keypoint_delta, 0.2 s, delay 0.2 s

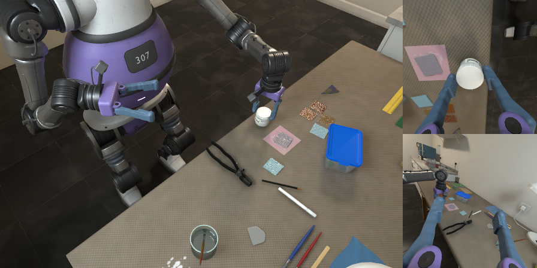R -126 503 520, 100 7 1, 1 -1 -100, 100. L 223 738 704, 0 100 0, -81 0 59, 52. Camera 797, 0 78 63, 100 0 0

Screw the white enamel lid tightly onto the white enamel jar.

R502500499499501500499502500 L500511499543500510457500490
